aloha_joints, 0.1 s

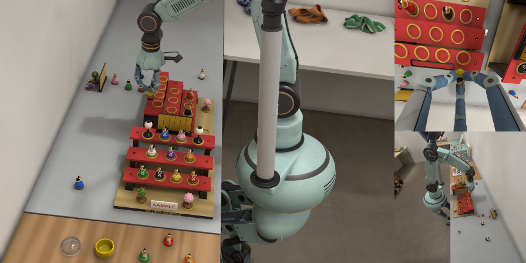R joints -21 7 112 -5 54 -72, 368 142 927, -3 -2 -100, -11 99 -1, 12, tips 0 -14 146, 12 7 146, -12 7 146. Torso joints 171. Base. Camera -382 1190 1808, 36 -69 -63, -83 -54 11
[-0.371, 0.115, 1.949, -0.089, 0.936, -1.264, 0.09, 0.000, -0.014, 0.146, 0.012, 0.007, 0.146, -0.012, 0.007, 0.146, 0.171, 0.000, 0.000, 0.000]

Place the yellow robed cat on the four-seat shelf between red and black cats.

[-0.247, 0.045, 2.047, -0.077, 0.916, -1.732, 0.00, 0.000, -0.002, 0.140, -0.002, -0.003, 0.137, 0.003, -0.002, 0.136, 0.171, 0.000, 0.000, 0.000]
